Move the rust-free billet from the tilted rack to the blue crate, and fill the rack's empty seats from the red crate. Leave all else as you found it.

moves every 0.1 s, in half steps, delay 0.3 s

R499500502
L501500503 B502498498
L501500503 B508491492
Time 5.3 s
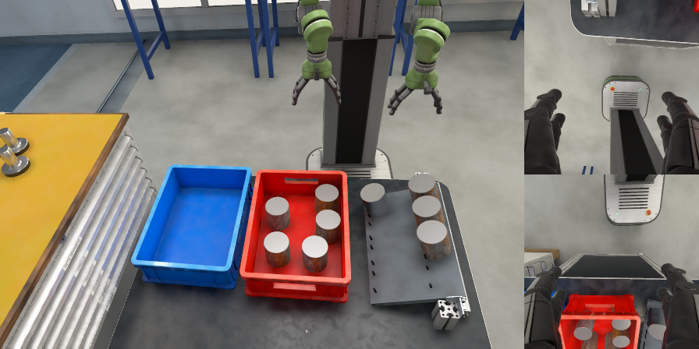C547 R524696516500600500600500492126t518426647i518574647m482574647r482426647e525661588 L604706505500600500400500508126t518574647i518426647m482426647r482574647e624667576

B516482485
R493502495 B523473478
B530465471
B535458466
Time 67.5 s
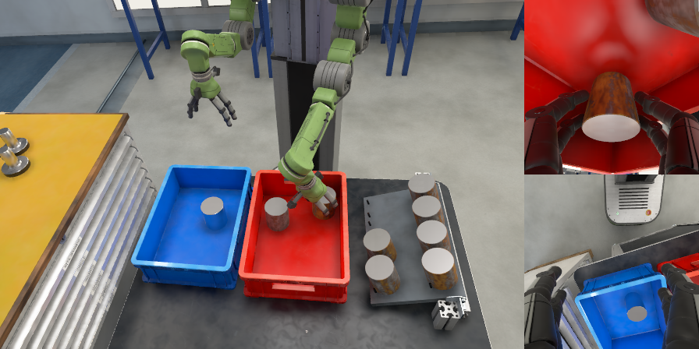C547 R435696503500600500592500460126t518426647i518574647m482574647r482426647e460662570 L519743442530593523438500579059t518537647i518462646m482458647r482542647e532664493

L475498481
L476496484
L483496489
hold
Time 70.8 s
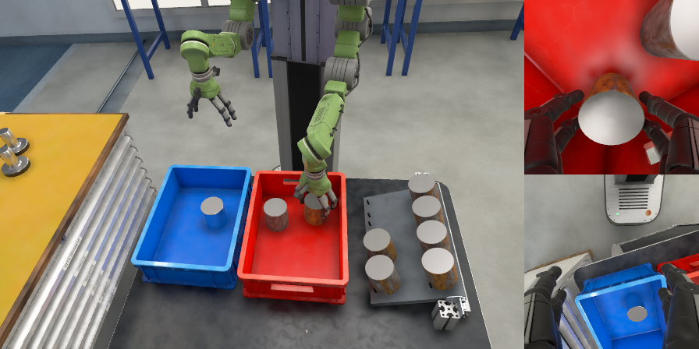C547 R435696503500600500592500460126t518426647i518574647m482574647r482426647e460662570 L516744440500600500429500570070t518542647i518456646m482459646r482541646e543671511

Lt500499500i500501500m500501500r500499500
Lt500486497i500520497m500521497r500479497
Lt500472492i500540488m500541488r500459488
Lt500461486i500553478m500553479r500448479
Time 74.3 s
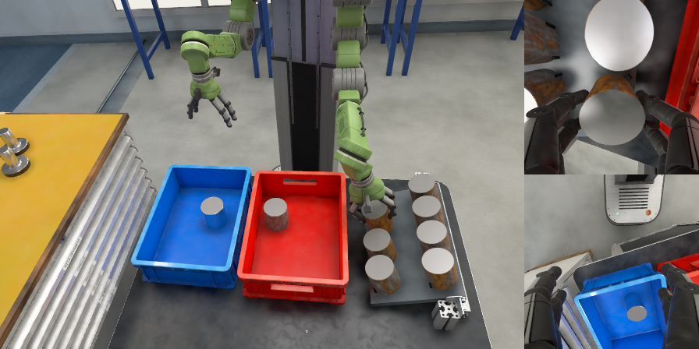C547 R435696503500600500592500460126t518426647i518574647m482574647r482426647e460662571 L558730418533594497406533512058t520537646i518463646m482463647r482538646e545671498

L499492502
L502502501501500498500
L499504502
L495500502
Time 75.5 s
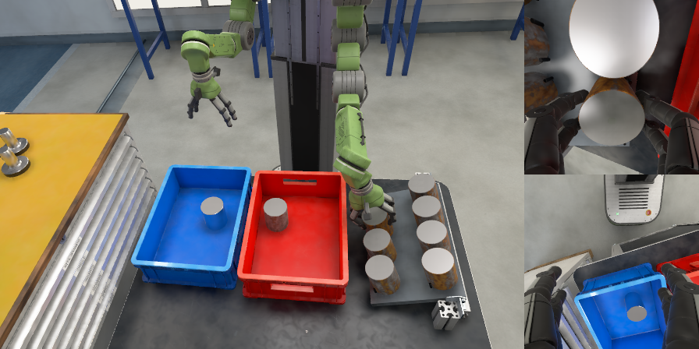C547 R436696503500600500592500460126t518426647i518574647m482574647r482426647e460662571 L558737418534594497407534512058t520537646i518463646m482463646r482538646e545673497

L498500504t499480495i500528493m500528493r500472493
L501498503t500501500i500501500m500501500r500499500
Li500499500m500499500r500501500
Lt500501500i500498500m500498500r500501500
Lt500501500i500498500m500498500r500499500
Lt500502500i500497500m500498500r500499500
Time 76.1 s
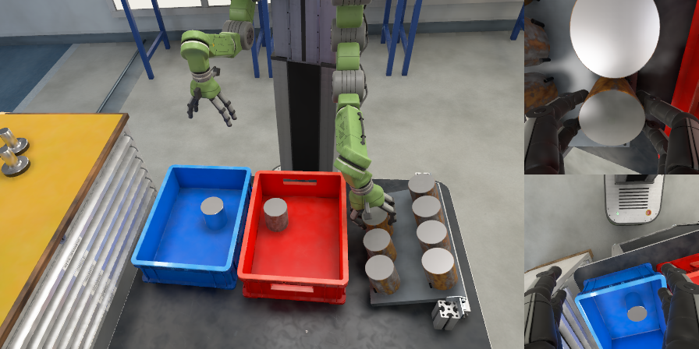C547 R435696503500600500592500460126t518426647i518574647m482574647r482426647e460662571 L559737417534594496407534512061t519539646i518462647m482462647r482540647e545673496

Lt500506500i500493500m500494500r500503500
Lt499505500m500494500r500504500
Lm500496500
Lm500499500r500501500
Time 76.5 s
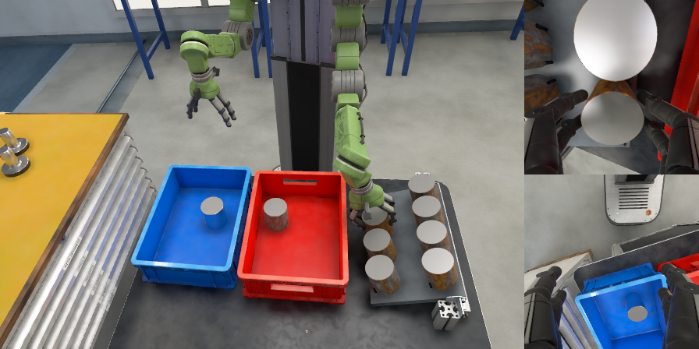C547 R435697503500600500592500460126t518426647i518574647m482574647r482426647e460662571 L558736417534594496407535512064t519541646i518460647m482458647r482543647e545673496

hold
Lm500501500
hold
hold
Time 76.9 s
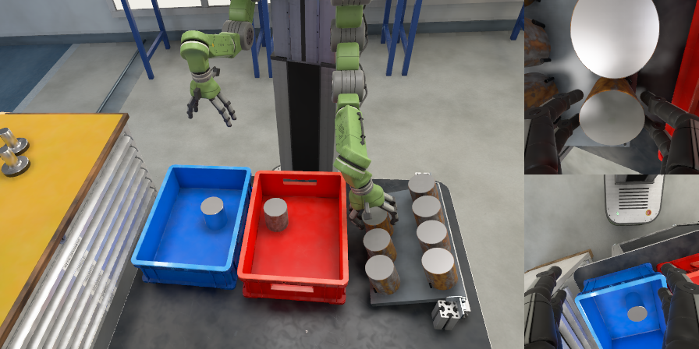C547 R435696503500600500592500460126t518426647i518574647m482574647r482426647e460662571 L558737418534594497407535512074t519545646i518455647m482454647r482546647e545673496

L495482502
L488462504500498500500
L481446505501494503500
L474436506501488507500t500503500i500498500m500498500r500502500
L465436507502478510500
L457444510504472512500i500498500
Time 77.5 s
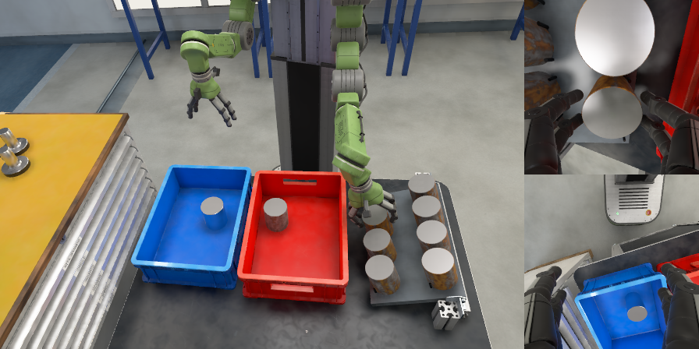C547 R435696503500600500592500460126t518426647i518574647m482574647r482426647e460662571 L557732418534594497407534511074t519545646i518455647m482454647r482546647e544671496

L440460514504470512500
L422478520504470512500
L410490523503468514500
L405496525503468514500
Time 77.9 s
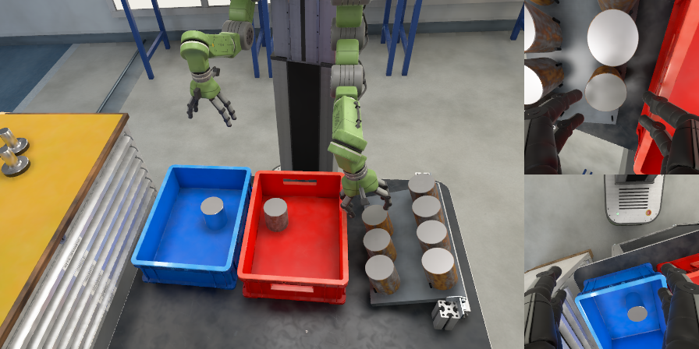C547 R435696503500600500592500460126t518426647i518574647m482574647r482426647e460662571 L548720420527596503404527496079t519548646i518453647m482453647r482548647e543666494

L405498525505468515500
L405500525504468517500
L403498524502468516500
L405500525502468516500
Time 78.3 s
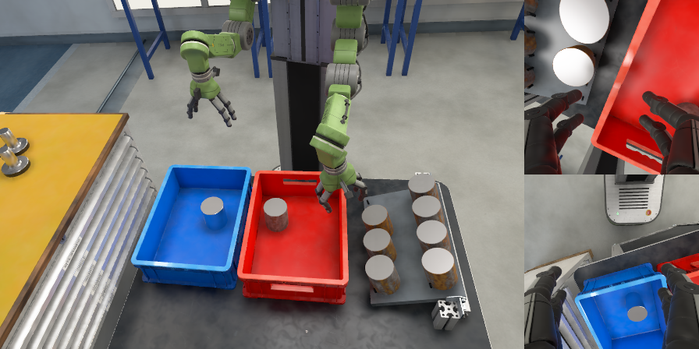C547 R435696503500600500592500460126t518426647i518574647m482574647r482426647e460662571 L529718425516598510405518474079t519548646i518453647m482453647r482548647e538665492

L405500525502468516500
L407504526504468517500
L409512525502468516500
L419522522503470514500
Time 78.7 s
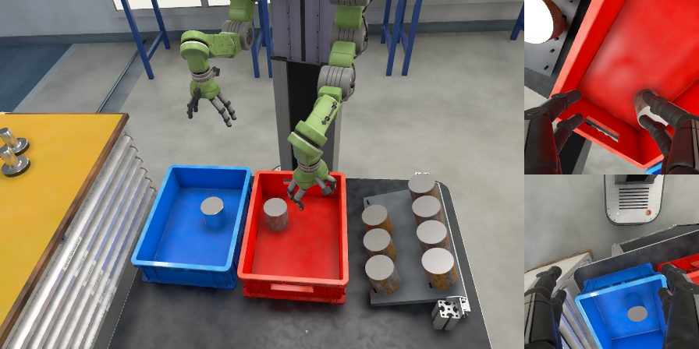C547 R435696503500600500592500460126t518426647i518574647m482574647r482426647e460662571 L507718430503599514413509452079t519548646i518453647m482453647r482548647e534668492

L438524518502474512500
L460522512500482511500
L480514507500490506500
hold
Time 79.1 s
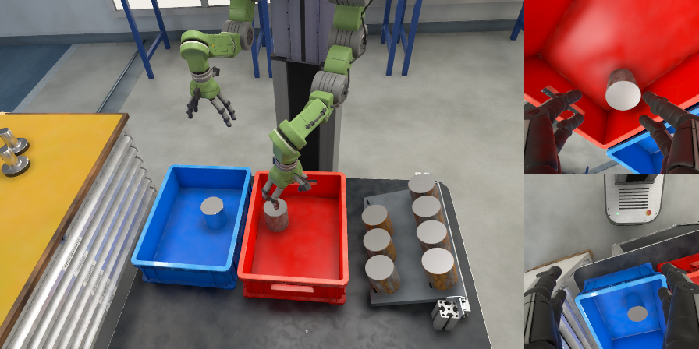C547 R435696503500600500592500460126t518426647i518574647m482574647r482426647e460662571 L488722435490598515425502434079t519548646i518453647m482453647r482548647e530674493

hold
hold
hold
L502516501
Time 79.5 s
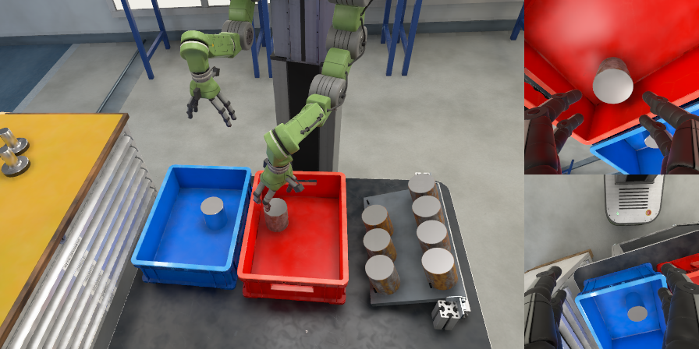C547 R435696503500600500592500460126t518426647i518574647m482574647r482426647e460662571 L484724436486598514430500429079t519548646i518453647m482453647r482548647e530675494

L501534498
L499550497
L500558500499500502500
L501558503
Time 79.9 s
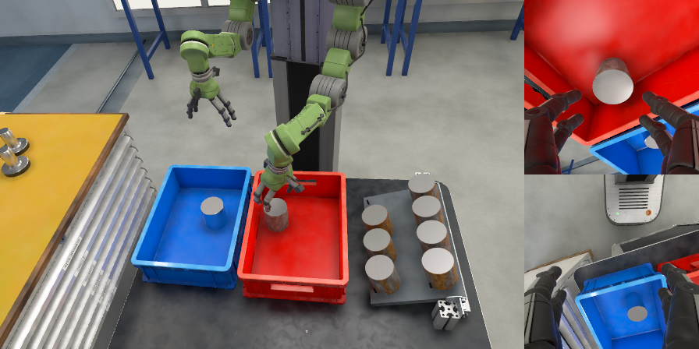C547 R435696503500600500592500460126t518426647i518574647m482574647r482426647e460662571 L484727436486598515430500429079t519548646i518453647m482453647r482548647e530676494

L502548501t500496500i500503500m500502500r500497500
L502540501t500494500i500505500m500505500r500495500
L501530503
L499516502t500495500i500505500m500505500r500495500
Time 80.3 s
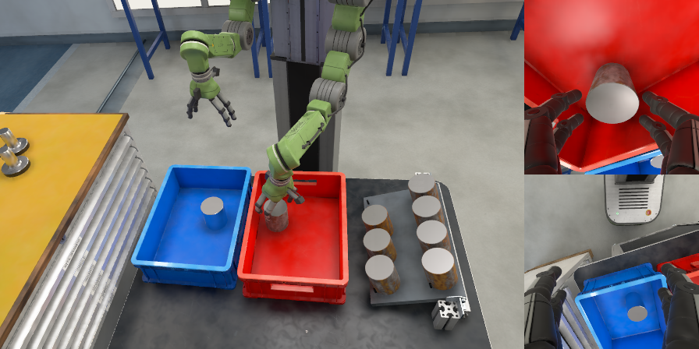C547 R435696503500600500592500460126t518426647i518574647m482574647r482426647e460662571 L484739435485598515430500429079t519548646i518453647m482453647r482548647e531679494

Lt500495500i500505500m500505500r500495500
Li500505500m500505500r500495500
Lt500501500i500501500m500505500r500495500
Lt500501500m500500499r500495500
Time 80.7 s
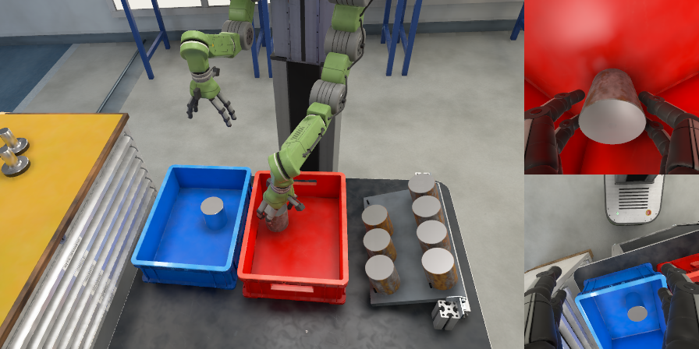C547 R435696503500600500592500460126t518426647i518574647m482574647r482426647e460662571 L484744435485598515430500429067t519541646i518458647m482458647r482543647e531680494

Lt500486498i500520497m500519497r500481497
Lt500471493i500540488m500539488r500461488
Lt500461487i500553478m500553478r500447477
Lm500551478
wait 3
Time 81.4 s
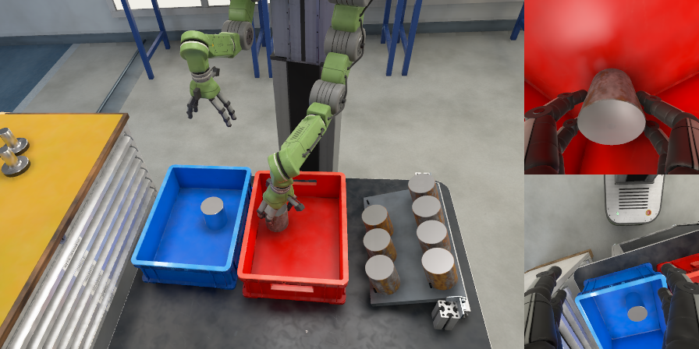C547 R435696503500600500592500460126t518426647i518574647m482574647r482426647e460662571 L484745435485598514430500429060t519538646i518461646m482463646r482537646e531680494

hold
L504498502
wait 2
L506482500
L510464498498498499500
L517432490494496498500
L524398484491496496500
L530376480487494495500
L529356477489496495500
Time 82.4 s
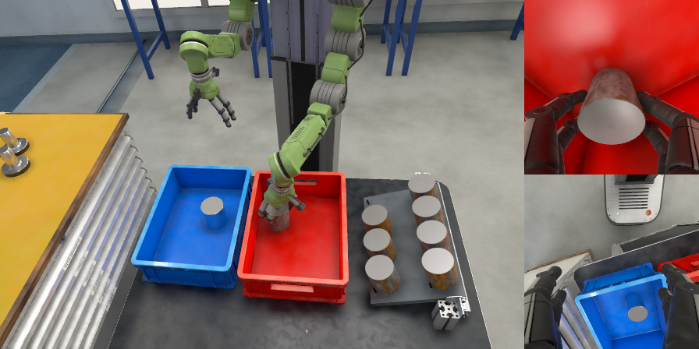C547 R435697502500600500592500460126t518426647i518574647m482574647r482426647e460662571 L486743436486598514430501428060t520538646i518462647m482463646r482537647e532680496

L518380458490506502500
L503420441492516508500
L502454449495514502500
L501458466491506496500
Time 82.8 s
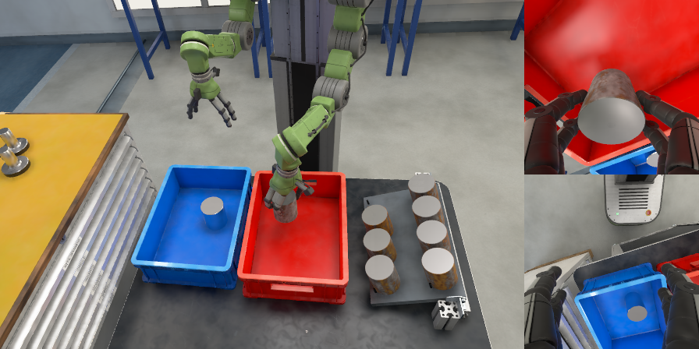C547 R435696503500600500592500460126t518426647i518574647m482574647r482426647e460661571 L493721431489599507432498427060t520537646i518461647m482462646r482537647e533674494

L510444498486496486500
L517432527484488476500
L524426536484484472500
L530432532485488474500
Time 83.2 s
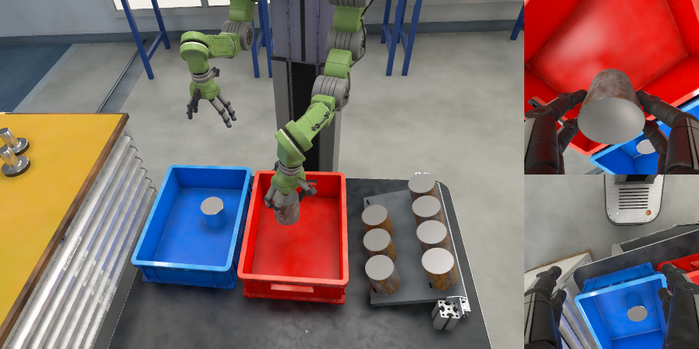C547 R435697502500600501592500460126t518426647i518574647m482574647r482426647e460662571 L493716421490599504427495432060t520537646i518461647m482463646r482537647e531671489

L545442517496504488500
L559456503509522504500e526466505
L573468496515530511500
L576474495517530511500
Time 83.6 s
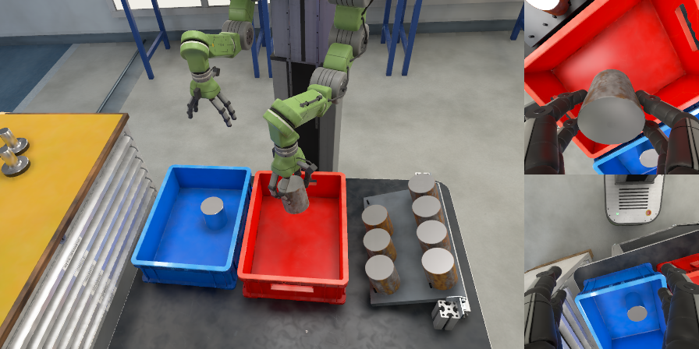C547 R435696503500600500592500460126t518426647i518574647m482574647r482426647e460662571 L500706428508600494432500427059t520537646i518461647m482463646r482537647e532667496

L577476498517530511500
L575476503516530513500
L573478507514530512500
L570478508514532512500
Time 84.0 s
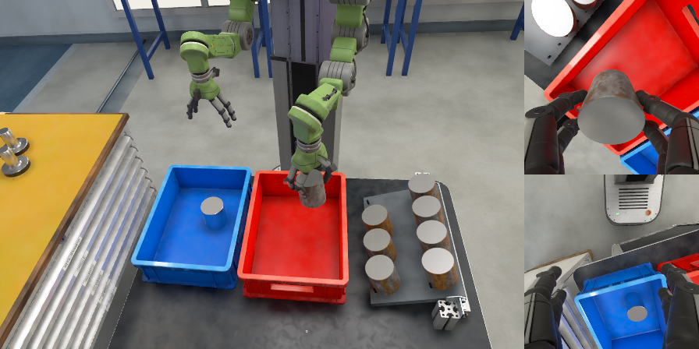C547 R435697502500600500592500460126t518426647i518574647m482574647r482426647e460662571 L515703426499600505418502443059t520537646i518461647m482463646r482537647e539661494

L571480512512532507500
L568484518508532501500
L568486524503534493500
L568488529498536488500
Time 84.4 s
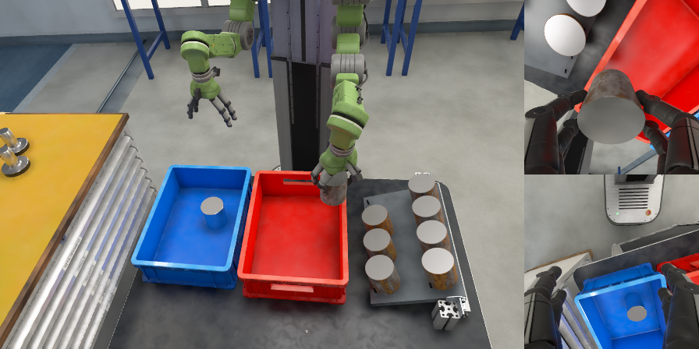C547 R435696503500600500592500460126t518426647i518574647m482574647r482426647e460662571 L531703428492598519407499464059t520537646i518461647m482463646r482537647e545654492

L568490535497536486500
L565494540499536487500e507504535
L561498541499536487500
L556502537497534486500
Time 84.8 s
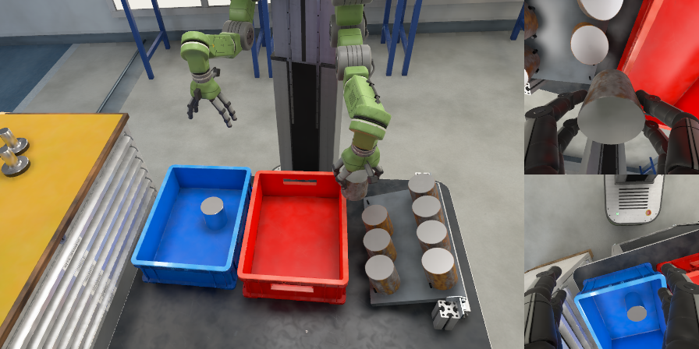C547 R435696502500600500592500460126t518426647i518574647m482574647r482426647e460662571 L547705432502598522401504489059t520537646i518461647m482463646r482537647e548651498

L541512526497526481500
L522528516497514477500
L496550500494500474500
L479562489490490472500
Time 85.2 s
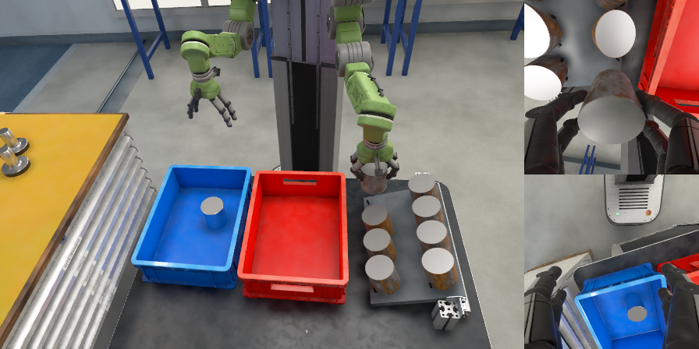C547 R436696503500600500592500460126t518426647i518574647m482574647r482426647e460662571 L561710440516597518402513515059t520537646i518461647m482463646r482537647e549656507

L479556489491490479500
L492534492494496489500
L498508499
hold
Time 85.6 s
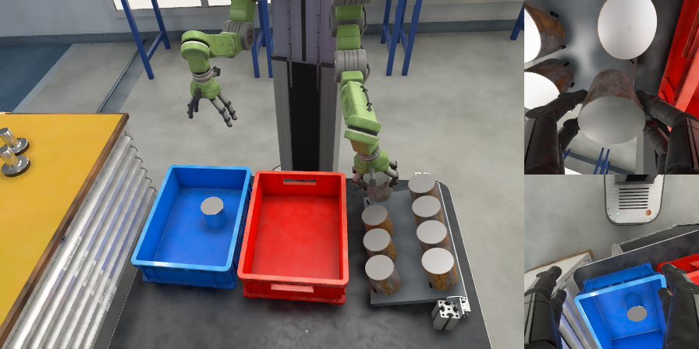C547 R435696503500600500592500460126t518426647i518574647m482574647r482426647e460662571 L561725440532593515406530514059t520538646i518462647m482463646r482537647e546666507

hold
hold
L498494499
L501506498497500497500
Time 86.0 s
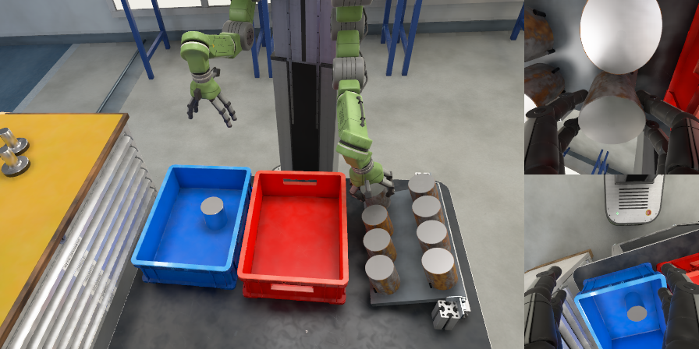C547 R436696503500600500592500460126t518426647i518574647m482574647r482426647e460662571 L561730439534593515406533512059t520538646i518462647m482463646r482537647e546668508

L499510502
L495502502496500498500
L490498502
L490494504
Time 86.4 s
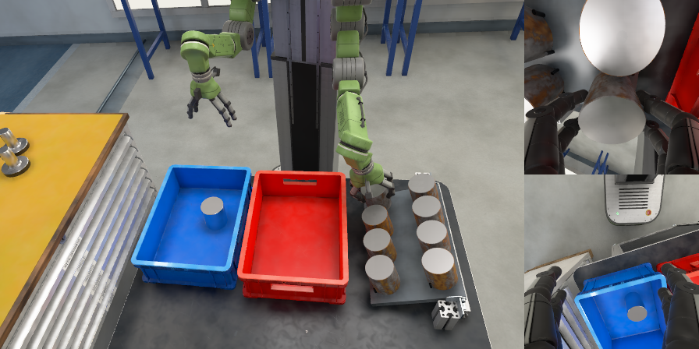C547 R435696503500600500592500460126t518426647i518574647m482574647r482426647e460662571 L561734439535593514407534512059t520538646i518462647m482463646r482538647e546670508

L492492503
L493494501
hold
hold
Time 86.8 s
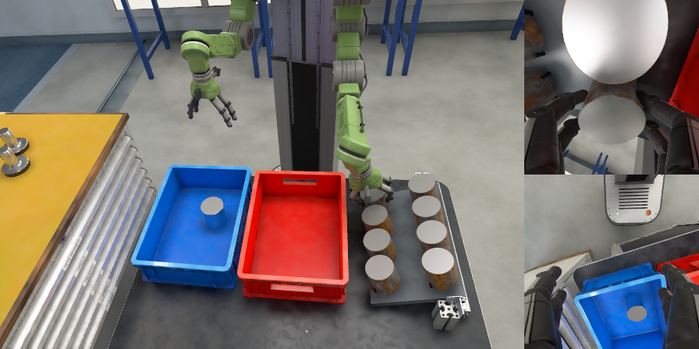C547 R436696503500600500592500460126t518426647i518574647m482574647r482426647e460662571 L561737439535593513407534512059t520537646i518462647m482463646r482537647e546671508

L499502502t499472492i500541486m500540486r500460486
L501500503t499490499i500515498m500515498r500485498
L501498503t500501500i500499500m500500501r500500501
Lt500501500i500499500m500499500r500501500
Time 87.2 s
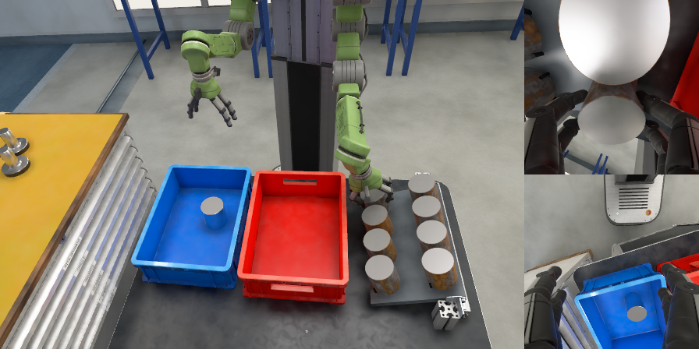C547 R436696503500600500592500460126t518426647i518574647m482574647r482426647e460662571 L561738439535593513407534511059t520537646i518462647m482463646r482537647e546671507

Lt500501500i500498500m500498500r500501500
Lt500501500i500498500r500500499
Lt500505500i500494500m500495500r500503500
Lt499506500m500494499r500504499
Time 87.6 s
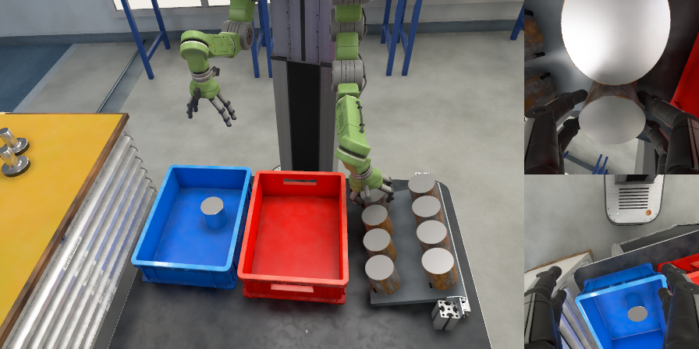C547 R435696503500600500592500460126t518426647i518574647m482574647r482426647e460662571 L561737438535593512407534511063t520540646i518461647m482460647r482542647e546671507

Lt499504500
Lm500498500r500502500
Lt499500500
Lr500499500
